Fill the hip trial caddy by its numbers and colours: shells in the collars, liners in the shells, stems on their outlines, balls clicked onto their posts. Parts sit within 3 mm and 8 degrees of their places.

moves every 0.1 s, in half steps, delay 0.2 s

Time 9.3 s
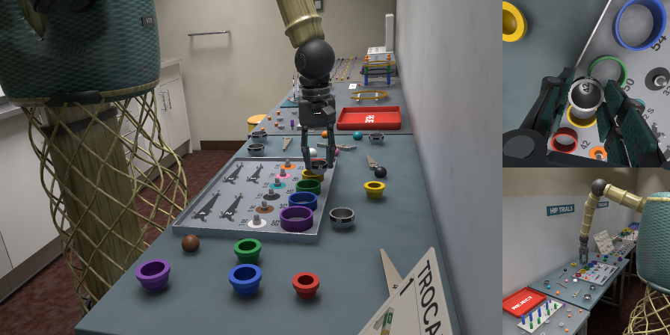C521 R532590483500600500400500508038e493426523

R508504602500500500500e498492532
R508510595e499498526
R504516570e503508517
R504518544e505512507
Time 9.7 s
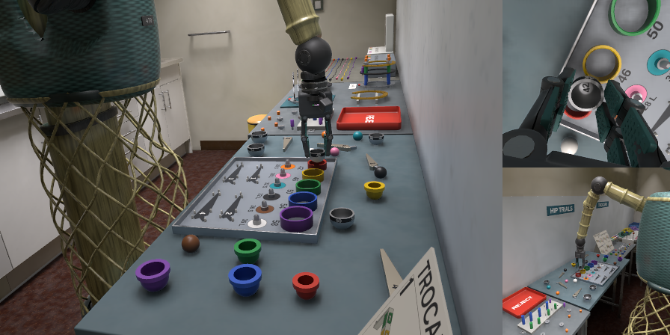C521 R534591508500600499400500508038e492423532

R502514521e504510499
R501504506e503506496
hold
hold
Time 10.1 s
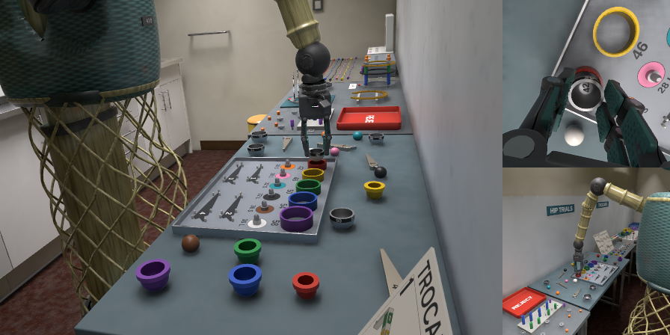C521 R535594514500600500400500508038e493424533

R500514500
R502530500
R502532500
R502524500
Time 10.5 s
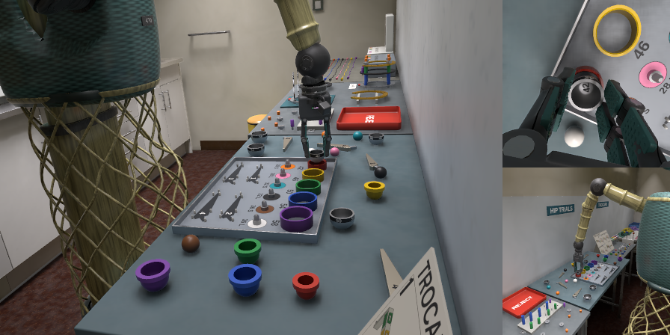C521 R535596514500600500400500508038e494425533

R500512502
hold
hold
R498502500500500500528
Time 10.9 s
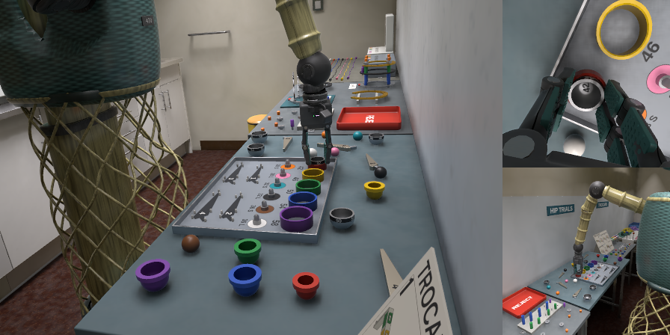C521 R535600514500600500400500508038e495430532

hold
hold
hold
hold
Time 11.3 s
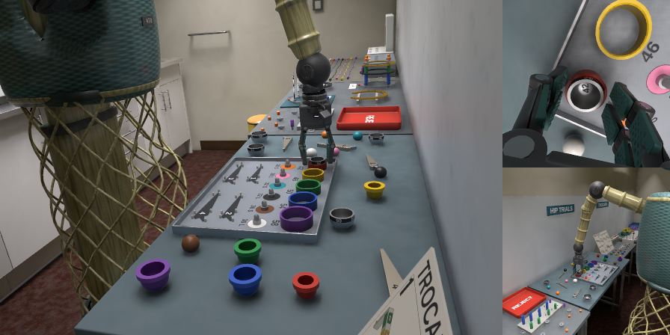C521 R535600514500600500400500508065e495430532

hold
R502488502
R504468503
R519456518e488470518
R546460544e491482525
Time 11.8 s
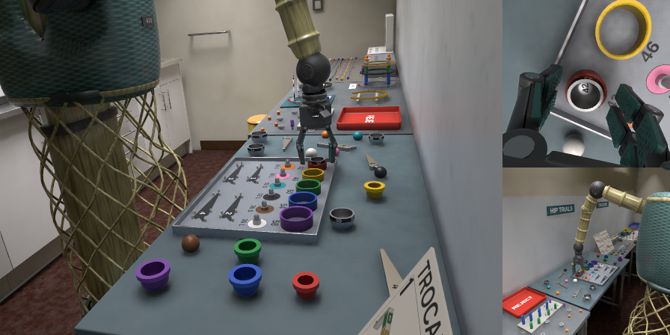C521 R535598514500600500400500508067e494427533

R569476563e499502524
R580490571e506518520
R580496571e510526512
R578500570e513534505
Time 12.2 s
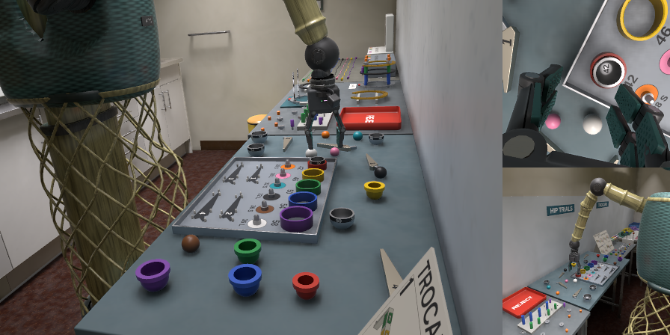C521 R546591524500600500400500508066e494427538

R578500570500500500500e515538497
R580500571e516544491
R580500571e514546489
R578500570e517554487
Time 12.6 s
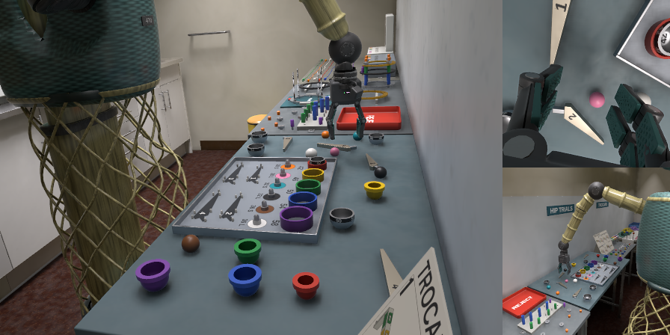C521 R564591539499600500400499508066e497435538

R576502570e518562483
R573506565e518572481
R562508555e514568482
R543512539e511558486
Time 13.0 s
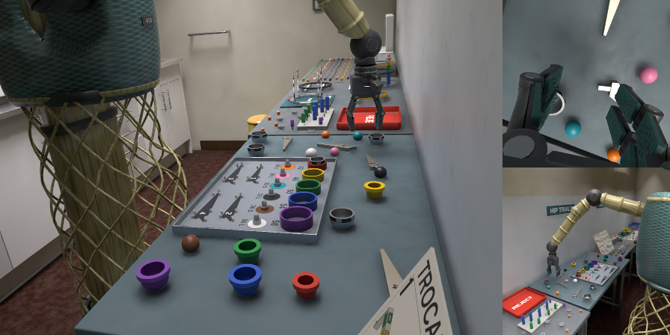C521 R578591553499600499400499508066e500445536

R524510521e507538493
Re504516499
R501500504
hold
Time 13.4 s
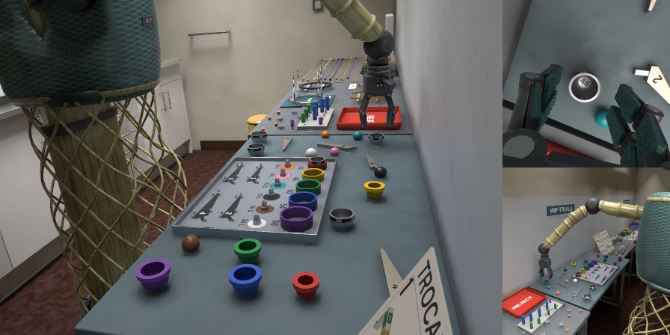C521 R589594561499600500400499508066e502457534

R500500500
hold
hold
R498502500
